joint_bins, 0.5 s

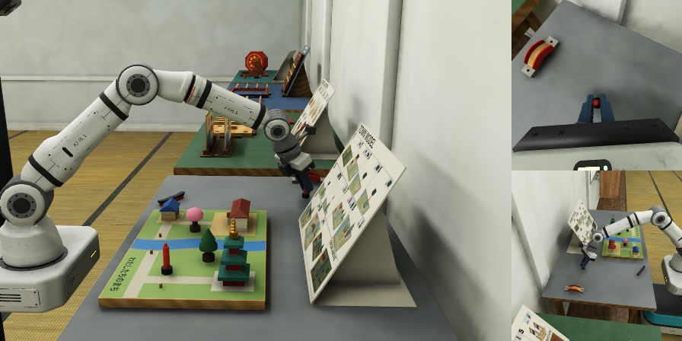R joints -14 41 74 18 39 -34, 775 221 43, 41 30 -86, 59 -80 0, 12. Torso joints 284. Base. Camera 673 -1194 495, -3 96 -28, 100 3 0

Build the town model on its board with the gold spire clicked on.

136 99 139 115 143 151 0 128 128 128 128
